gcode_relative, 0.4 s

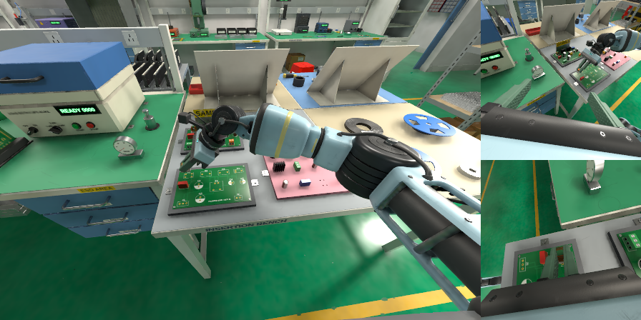R 564 147 61, -5 70 -71, 100 6 0, 11. L 392 410 286, 71 -48 -52, -62 -77 -13, 110. Base. Head -3 45. Camera 223 -4 422, 70 -4 -71, -6 -100 0

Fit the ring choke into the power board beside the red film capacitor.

T1 G91 G1 X-0.1 Y-0.1 Z-10.3 A0.0 B0.0 C0.0 S0.3
